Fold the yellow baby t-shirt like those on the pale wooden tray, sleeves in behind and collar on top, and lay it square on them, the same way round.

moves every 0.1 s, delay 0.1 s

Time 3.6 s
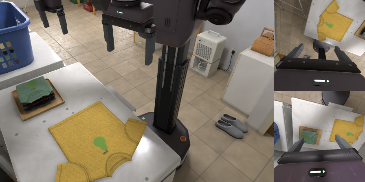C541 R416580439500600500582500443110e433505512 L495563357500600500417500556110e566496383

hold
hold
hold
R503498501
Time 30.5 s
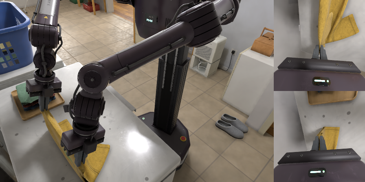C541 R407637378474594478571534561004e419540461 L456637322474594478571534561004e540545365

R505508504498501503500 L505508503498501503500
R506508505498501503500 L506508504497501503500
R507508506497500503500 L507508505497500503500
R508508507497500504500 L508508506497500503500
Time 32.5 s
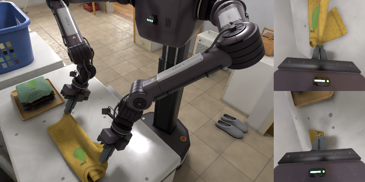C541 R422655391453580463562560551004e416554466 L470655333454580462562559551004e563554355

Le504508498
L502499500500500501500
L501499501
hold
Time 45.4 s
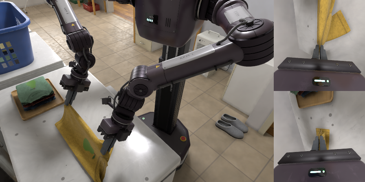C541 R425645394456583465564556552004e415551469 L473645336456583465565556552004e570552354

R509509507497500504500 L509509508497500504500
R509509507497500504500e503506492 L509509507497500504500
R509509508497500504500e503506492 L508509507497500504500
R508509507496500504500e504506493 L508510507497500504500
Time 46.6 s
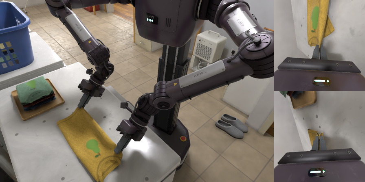C541 R434657401445572456556570545004e417560463 L481658343446572457556569545004e579560354

R503507503499500501500 L503506502499500501500
R503505502 L502505502
R502503502 L502503502499500501500
hold
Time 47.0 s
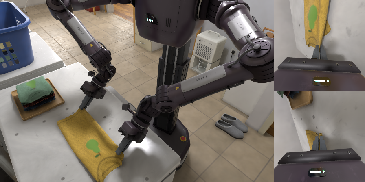C541 R435661402445571456555571544004e418563462 L482661344445571456555570544004e581564354

hold
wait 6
L500500501
R501500501
R501501502 L501501501
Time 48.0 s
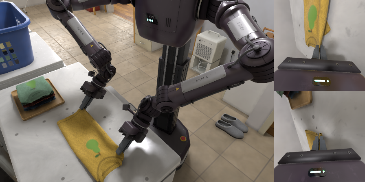C541 R435661402445571456555571544004e418563462 L482661344445571456555571544004e581564354

R502502502 L502502502
R503503502 L503503503
R503503503 L503503503e503507501
R504502504 L504503503e506511502
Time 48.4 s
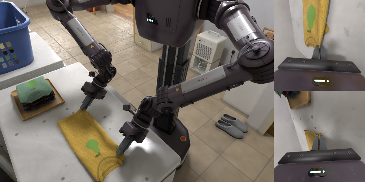C541 R435662402445571456555571544004e418564461 L483662345445571456555571544004e581565354

R504502504e502501496 L504502503e505508501
R504501504e503500495 L504501503
R504501503e502502497 L504500504
R504500503 L504500504
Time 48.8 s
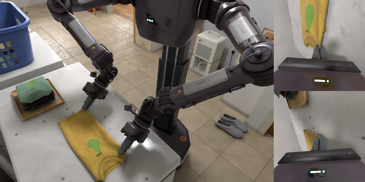C541 R437663403445570456555571544004e419564460 L484663346445571456555571544004e583567355

R503500503 L503500503
hold
hold
hold
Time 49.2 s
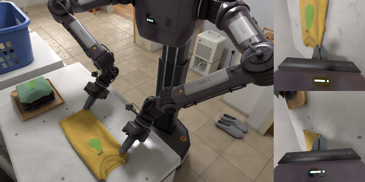C541 R438664404445571456555571544004e419566461 L485664346445571456555571544004e584567355

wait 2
R500499501500500500514 L501499501500500500515
R500499501500500500511 L501499501500500500511
hold
R501499501
hold
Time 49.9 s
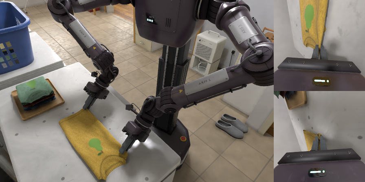C541 R438664404445571456555571544011e419565461 L485664347445571456555571544013e584567355

R502499502 L502500502
R504498504 L503499503
R506497505 L505498505
R507497506 L507497507
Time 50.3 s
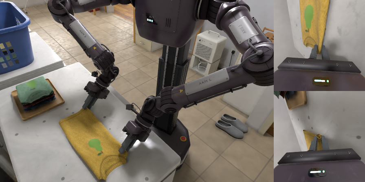C541 R438663405445571456555571544015e419566461 L486664347445571456555571544015e584567355

R508497507 L507495507
R508496507 L507495507500500499500
R508495507501500499500 L507494507
R508493506 L507493506501500499500
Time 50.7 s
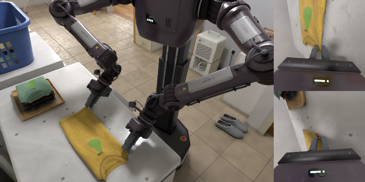C541 R441662407445571456555571545015e419570463 L489662350445571456556570544015e587566355

R508492506501501499500 L507493506
R507492506501501499500 L507492506501500499500
R506492506501500499500e501499496 L506492506501500498500
R505492505501500499500e501495493 L505492505
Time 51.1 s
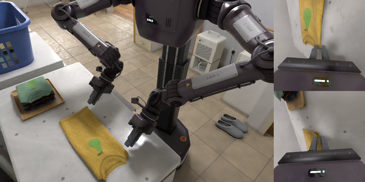C541 R444659410446573457557569545015e419575465 L492659352446572457557569545015e590565355

R506492503500500499500e502488486 L504493503501500499500
R505493503500500499500e505476477 L503493503
R502494502501500500500e505475478 L502495502
Re503487489 L502498501
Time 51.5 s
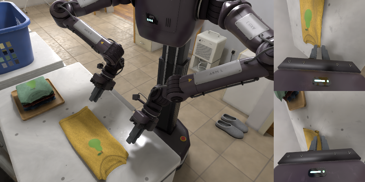C541 R446656411448574457558567546015e421569459 L493656353447574458558567546015e592563355

hold
hold
hold
hold
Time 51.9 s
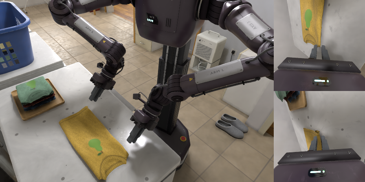C541 R446656411447574458558567547015e422566456 L493656353447574458558567546015e593563355

R501499501
L500500501
L499500502
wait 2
L500499501501499500505
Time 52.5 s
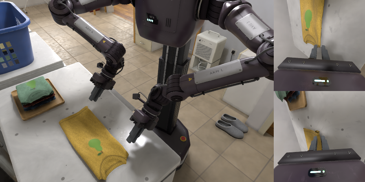C541 R446656411447574458558567547015e422566456 L493656354447574458558567546015e592563355

R500499501501500499500 L499497502502497501500
R499499500502500497500 L498495503503495502500
R498499500502500496500 L497494505505493502500
R499499500503500496500 L496493505505492502503
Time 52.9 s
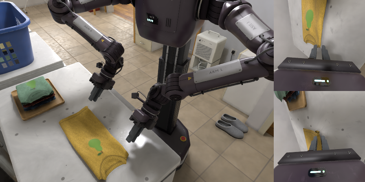C541 R446656411449576460559565548015e420564458 L493655354448574458555567551020e592564355

R498499499503500496500 L495493505505492503500
R498499499503500496500 L495494506506491503503
R498499499504500496500 L495494506507491503500
R498499499504500495500 L494493506507490504503e491502499
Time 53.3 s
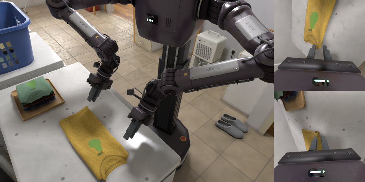C541 R445656410454581463563559550015e418561462 L490652356450576458545564563026e590566355

R498499499504499495500 L493494506507489504500
R497499499504499495500 L492493506507489504504
R497499498504500495500 L493495507508489504500
R498499498504500494500 L492495507508489504504
